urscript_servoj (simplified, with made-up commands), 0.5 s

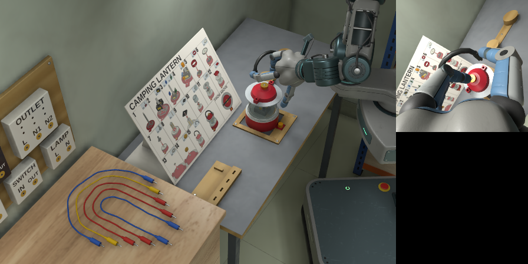R joints 14 -90 2 148 75 49 -100, 463 -53 226, 48 -71 -52, -29 43 -86, 91, tips 0 15 139, 60 0 158, 0 125 137, -59 0 158. Torso joints 573. Base. Camera 673 1286 1370, 1 -68 -73, -100 2 -3
servoj([0.2362, -1.5671, 0.0378, 2.5875, 1.3088, 0.8502, -1.7455])
rq_move(111)
set_thumb([0.000, 0.015, 0.139])
set_index([0.060, 0.000, 0.158])
set_middle([0.000, 0.125, 0.137])
set_ring([-0.059, 0.000, 0.158])
set_torso([0.573])
set_base([0.000, 0.000, 0.0000])

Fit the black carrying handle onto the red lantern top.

servoj([0.7352, -2.2313, 0.4902, 2.5278, 1.2065, 0.5490, -1.4817])
set_index([0.045, 0.000, 0.157])
set_middle([0.000, 0.125, 0.136])
set_ring([-0.045, 0.000, 0.157])
set_base([0.000, 0.000, -0.0006])
